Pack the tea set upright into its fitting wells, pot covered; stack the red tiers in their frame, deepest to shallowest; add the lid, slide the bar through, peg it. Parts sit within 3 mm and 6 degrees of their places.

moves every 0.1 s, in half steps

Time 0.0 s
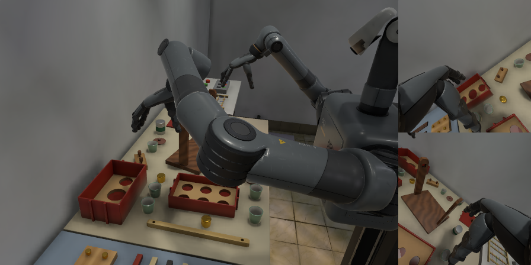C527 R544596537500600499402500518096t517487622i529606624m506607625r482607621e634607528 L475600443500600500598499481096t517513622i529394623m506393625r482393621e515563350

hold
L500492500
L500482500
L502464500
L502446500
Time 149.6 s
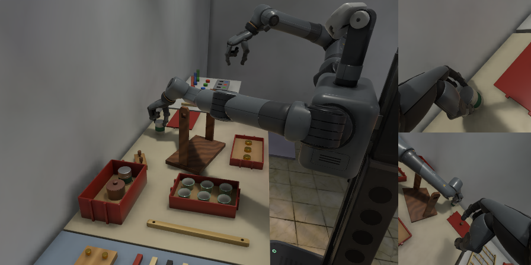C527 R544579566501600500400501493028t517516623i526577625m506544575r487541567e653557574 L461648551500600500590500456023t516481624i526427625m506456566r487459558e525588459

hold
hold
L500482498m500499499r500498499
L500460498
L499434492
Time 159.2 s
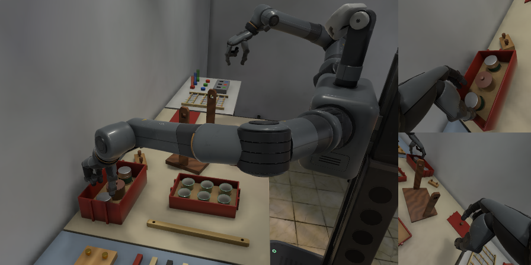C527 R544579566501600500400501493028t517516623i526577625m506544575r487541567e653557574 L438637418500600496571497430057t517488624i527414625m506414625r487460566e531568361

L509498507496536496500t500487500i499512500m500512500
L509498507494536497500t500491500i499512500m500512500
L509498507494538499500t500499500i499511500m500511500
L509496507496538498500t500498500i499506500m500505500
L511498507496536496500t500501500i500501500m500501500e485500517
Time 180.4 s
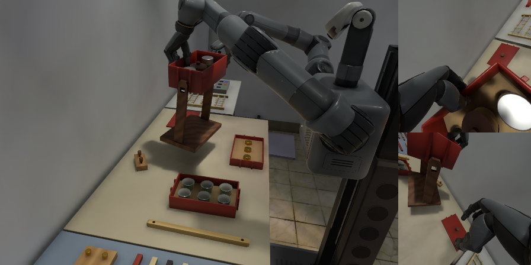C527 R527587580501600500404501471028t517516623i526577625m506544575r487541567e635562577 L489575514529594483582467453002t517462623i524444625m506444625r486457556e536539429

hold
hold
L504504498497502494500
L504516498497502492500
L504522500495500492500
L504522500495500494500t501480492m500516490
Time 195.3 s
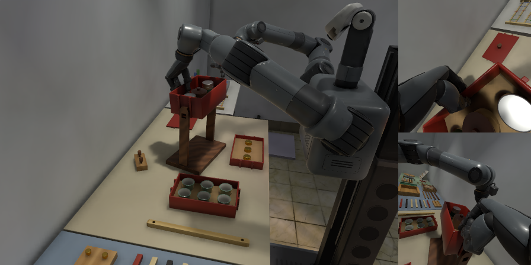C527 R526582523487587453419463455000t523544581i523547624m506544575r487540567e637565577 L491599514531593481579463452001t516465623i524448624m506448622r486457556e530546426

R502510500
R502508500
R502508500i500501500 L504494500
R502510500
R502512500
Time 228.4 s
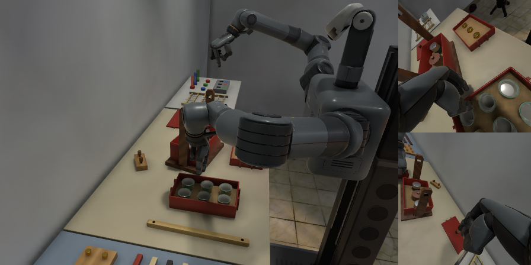C527 R526584574500600500403500475000t523544581i523547624m506544575r487540567e634563577 L507645454495595470481470407025t517474624i525432625m506432625r487460567e532566365

L500534500
L500536500t500497500i500502500m500503500
L500534500t500494500i500505500m500505500
L500528500m500505500
L500516500t500495500i500505500m500505500
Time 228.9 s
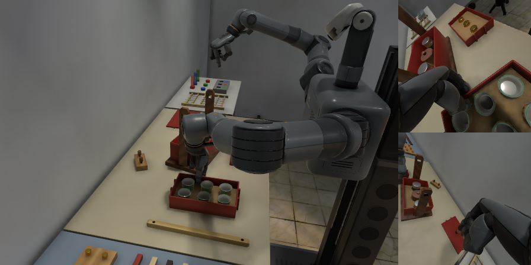C527 R526584574500600500403500475000t523544581i523547624m506544575r487540567e634563577 L507654454495595470481470407016t517469624i525436625m506437625r487460567e530570366

Lt500495500i500505500m500505500
Li500505500m500505500
Lt500495500i500505500m500506500
Lt500495500i500505500m500506500
Lt500495500i499505500m500501500
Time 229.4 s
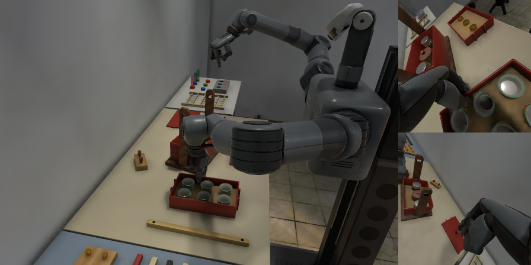C527 R526584574500600500403500475000t523544581i523547624m506544575r487540567e634563577 L507654454494595470481470407004t517464624i524443625m506443626r487460567e530570366

Lt500495498i500503499m500503498
Lt502485494i499507497m500508496r500500498
L500500498t503476489i499512494m500513493r500500497
L500500498t504473488i499513494m500514493
Lr500500497
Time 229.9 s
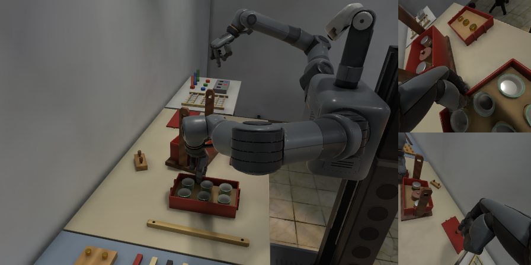C527 R526584574500600500403500475000t523544581i523547624m506544575r487540567e634563577 L507655454495595471480470407001t517461623i524444624m506444624r487460564e530571366

Lr500500497
hold
Lr500500497
hold
hold
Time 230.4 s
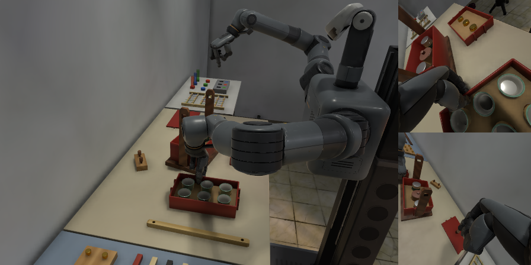C527 R526584574500600500403500475000t523544581i523547624m506544575r487540567e634563577 L507655454495595471480470407000t517461623i524445624m506444625r487460560e530571366

L500498502r500499498
hold
hold
Lr500499498
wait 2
L500482502
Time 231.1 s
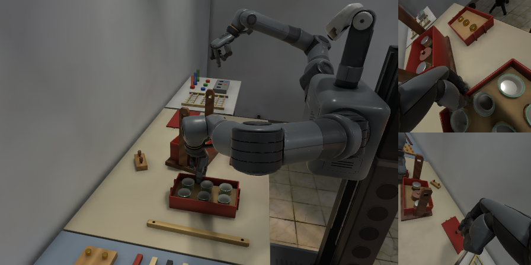C527 R526584574500600500403500475000t523544581i523547624m506544575r487540567e634563577 L507654454495595471480470407001t517461623i524444624m506444625r486458556e530571366

L500462502e506476497
L502434500e512466495
L502410500e515462493
L500396500498498500500e517460492
L500392502498494498500e517460492
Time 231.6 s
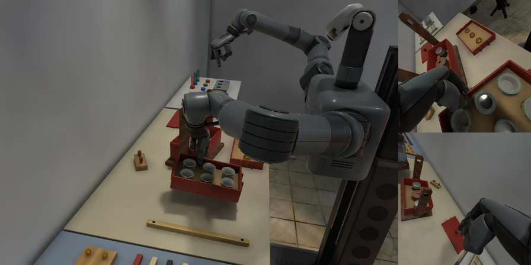C527 R526584574500600500403500475000t523544581i523547624m506544575r487540567e634563577 L507633454494596471482471406000t518462623i524444624m506445624r486458556e534562364

L500392502498480498500e518462494
L498392502498468496500e520462494
L500394500500464496500e520462498
L498396500500464496500e518464500
L496400504498464496500e513466507
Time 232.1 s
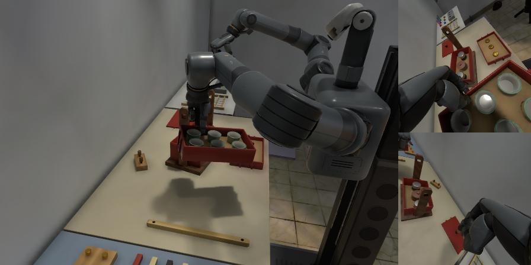C527 R526584574500600500403500475000t523544581i523547624m506544575r487540567e634562577 L507607454504596472507471404000t518462623i524444624m506445624r486458556e539552362

L493406513498464496500e505468516
L490420525498464496500e496470526
L485432535498464496500e491472537
L480446548500464498500t502474488i499513495m500512494r500499500e484474548
L475458558500464498500e481476556
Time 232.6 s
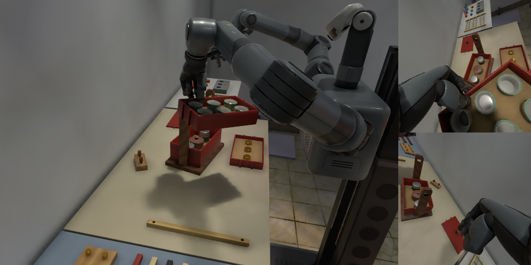C527 R526584574500600500403500475000t523544581i523547624m506544575r487540567e634563577 L503585464517596476541471414000t517462623i524444624m506445624r486457556e539544370

L470472571500464498500e476478566
L467484581502464498500e475482577
L463492588502464498500e475486584
L462496592502464498500e478490594
L460498596502464498500e483492600
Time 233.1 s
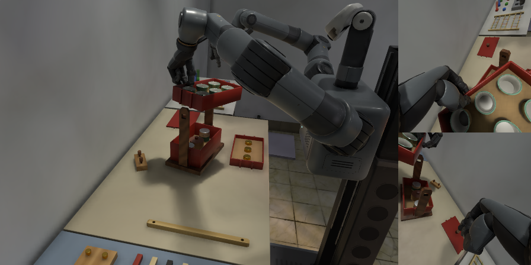C527 R526584574500600500403500475000t523544581i523547624m506544575r487540567e634563577 L494583488526595484568470433000t517462623i524444624m506445624r486457556e532540391

L462500592502464498500e489498601
L467506583502466500500e496502593
L472516569502468500500e499508578
R500498498 L483524540502480500500e496510543
L493530511e495510510
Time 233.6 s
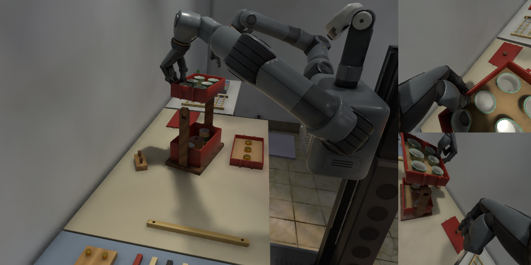C527 R526584575500600500403500475000t523544581i523547624m506544575r487540567e634562577 L487587506530595492583470453000t517461623i524444625m506445624r486457556e530541414

L498520496
hold
hold
hold
R502500502 L502498502500500496500
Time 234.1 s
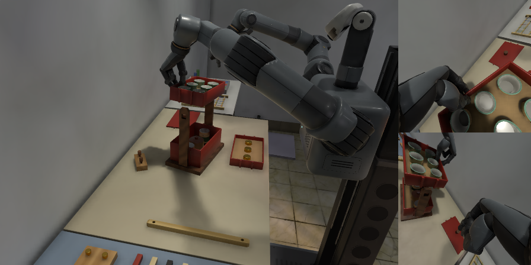C527 R526584575500600500403500475000t523544581i523547624m506544575r487540567e634563577 L487589505529595492583471452000t517462623i524444625m506445624r486457556e530541413

hold
hold
hold
L500500496504500496500
L498502496505500494500
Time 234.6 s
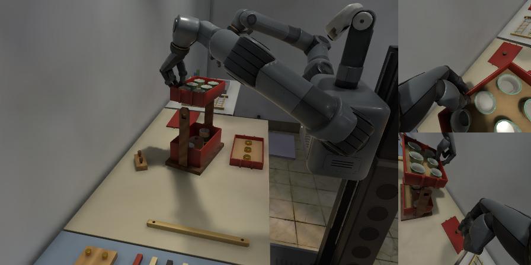C527 R526584575500600500403500475000t523544581i523547624m506544575r487540567e634563577 L487589505531595493582470452000t517462623i524444625m506445624r486457556e530542413

L498508496
L500510500
L502508502
L504502504
L502502502
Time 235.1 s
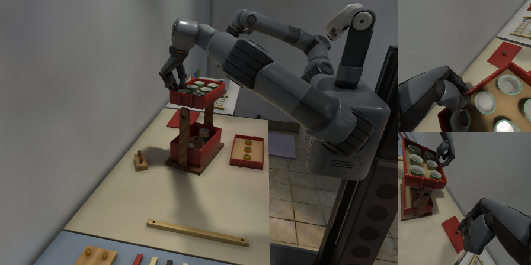C527 R526584575500600500403500475000t523544581i523547624m506544575r487540567e634563577 L487592506532595494582469452000t517462623i524444625m506445624r486457556e529543412

L500506498502500496500
L500516496506500495500
L500520496508500495500t501474488
L500512496
R502498498
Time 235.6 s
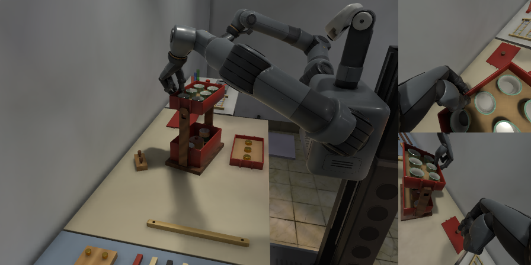C527 R526584574500600500403500475000t523544581i523547624m506544575r487540567e634563577 L486596505534594498581469450000t517461623i524444625m506445624r486457556e528545410

hold
hold
hold
L502502500
L502506500500500500500
L502510500
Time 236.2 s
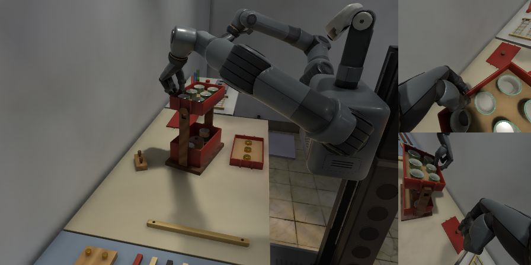C527 R526584574500600500403500475000t523544581i523547624m506544575r487540567e634563577 L487597505534594498581470451000t517461623i524444625m506445624r486457556e527546410

L502508500
L500504498
hold
hold
hold
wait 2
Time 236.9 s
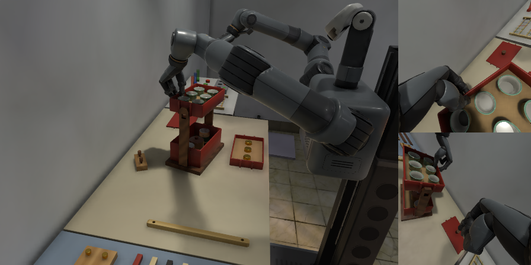C527 R526584574500600500403500475000t523544581i523547624m506544575r487540567e634563577 L486599505533594498582470451000t517461623i524444625m506445624r486457556e527546409

L502504500
L502512500500498498500
L502516498
L502516500e500500498
L500508500
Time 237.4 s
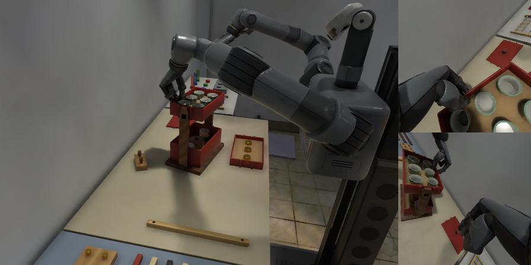C527 R526584574500600500403500475000t523544581i523547624m506544575r487540567e634562577 L487602505534594498582470451000t517461623i524444625m506445624r486457556e527547409

hold
hold
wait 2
L500510498502500498500
L500526498
L500540498502500498500
